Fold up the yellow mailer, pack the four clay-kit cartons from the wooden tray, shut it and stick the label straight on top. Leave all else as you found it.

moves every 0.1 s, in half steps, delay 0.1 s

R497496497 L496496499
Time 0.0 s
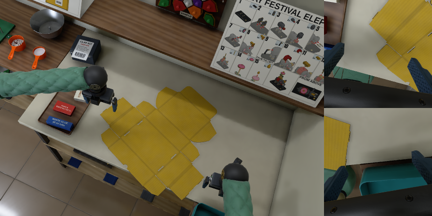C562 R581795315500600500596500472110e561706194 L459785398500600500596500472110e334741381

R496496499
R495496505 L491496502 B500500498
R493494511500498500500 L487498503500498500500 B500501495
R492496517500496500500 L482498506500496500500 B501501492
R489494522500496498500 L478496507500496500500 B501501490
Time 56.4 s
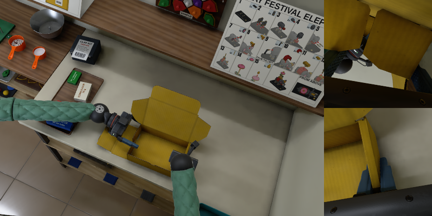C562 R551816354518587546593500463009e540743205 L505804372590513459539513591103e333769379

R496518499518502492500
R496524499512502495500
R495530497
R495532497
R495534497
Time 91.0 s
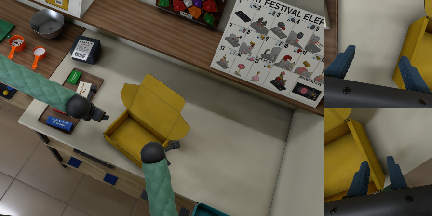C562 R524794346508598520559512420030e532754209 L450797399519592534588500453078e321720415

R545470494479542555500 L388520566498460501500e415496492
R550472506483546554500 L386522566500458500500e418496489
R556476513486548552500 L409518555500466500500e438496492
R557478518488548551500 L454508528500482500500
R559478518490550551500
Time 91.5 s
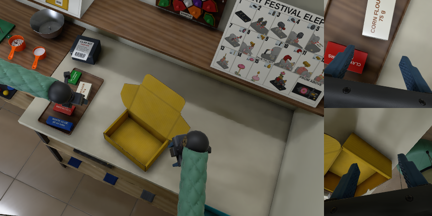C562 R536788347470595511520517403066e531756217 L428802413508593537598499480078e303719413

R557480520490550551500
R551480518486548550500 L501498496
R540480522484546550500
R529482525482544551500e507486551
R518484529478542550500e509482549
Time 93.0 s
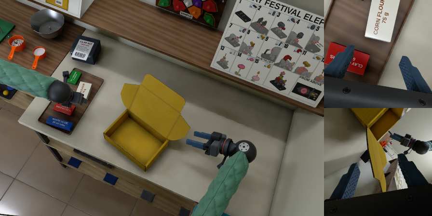C562 R552780364415536538448448432066e523761241 L427802413508593537598500481078e302718412

L509528558
L512538573
L511538566
L508538553e529510501
R499496498 L505538540
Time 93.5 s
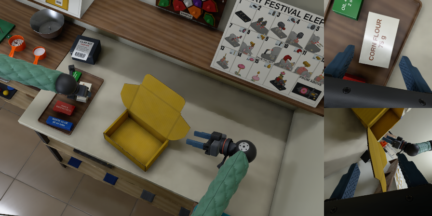C562 R552780364415537538448448432066e523761241 L430811429507593536598500481078e305720412

L503530523
L500522510502500500473
L500510502
hold
hold
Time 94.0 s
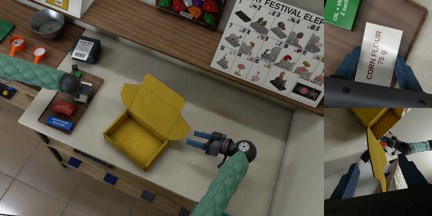C562 R552780364415537538448448432066e523761241 L431816432507593537598500481058e307722412

L499496498
L497482495
L495464486
L489444450
L483432408e489488504
L487430388500504500500e495488505
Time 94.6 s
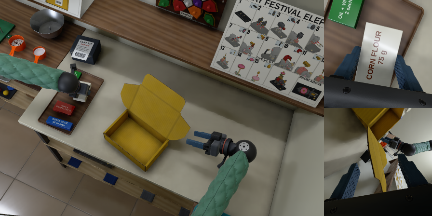C562 R552780364415537538448448432066e523761241 L430811429507593537598500481057e305721412

L500436393500508500500e511494505
L530452408500514500500e537502507
L559464423500522500500
L592476441500534502500
L616482453500540502500e604508510
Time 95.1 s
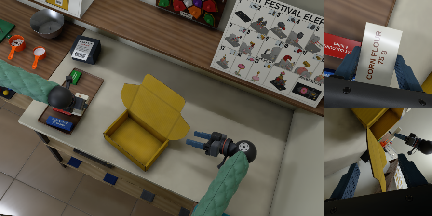C562 R552780364415537538448448432066e523761241 L436796402512592536595500469057e313720414

L627486458500540500500e617506507
L627490458500536498500e617506501
L624494451500528498500e621514492
L624496443499520498500e629518483
L620502436498510500500e634524474
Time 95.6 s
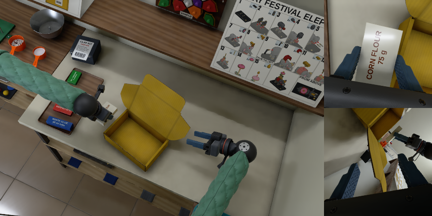C562 R553780364415537538448448432066e523761241 L469795391522593531581500441057e343722414

L609504439500504500500e622524469
L569502459e584518475
L526498484e536508488
R494494501500500500500
hold
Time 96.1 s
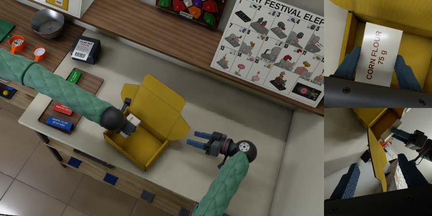C562 R553780364415536538448448432066e523761241 L488796381522593530579500439057e359725410

hold
hold
L500526500
L500554500
L498570501e508532481
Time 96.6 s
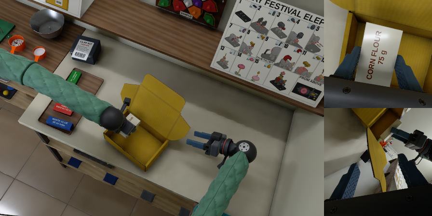C562 R553780364415536538448448432066e523761241 L488800382523593530579500439057e359728408

L498564501e510528482
L498554501e510524484
L499548498
L499534498
L498520500
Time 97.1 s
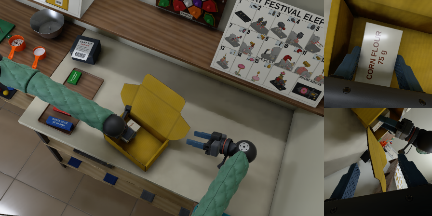C562 R552780364415536538448448432066e523761241 L488815382523593530579500439057e360734405

hold
L496500499500500500513
hold
hold
hold
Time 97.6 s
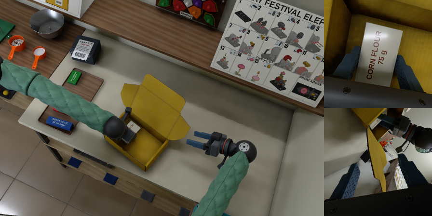C562 R553780364415536538448448432066e523761241 L488817382523593530579500439071e360734405

L496494499
L495472497
L496444493e504478511
L496414489e508466516
L493402488500500500539e506462520
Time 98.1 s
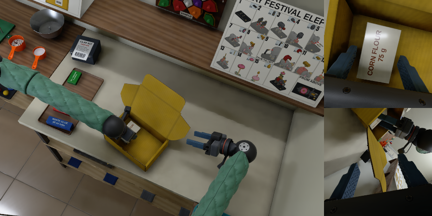C562 R553780364415536538448448432066e523761241 L488810381523593530579500439071e359730407

L465412502e476464525
L431436523e440468529
L397466544e405474529
L381488552500496500500e388480523
L365504548500492500500e377486514
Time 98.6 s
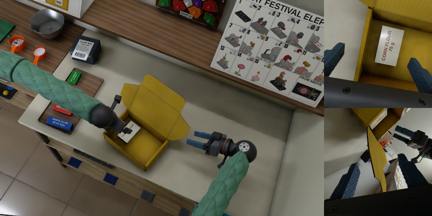C562 R552780364415536538448448432066e523761241 L473794386523593530579500439110e340722414

L358512534500486500500e375492506
L352518517500480500500e375496497
L351520506500476500500e379498490
L350520500500476500500e380496484
L346522499500474502500e379494480
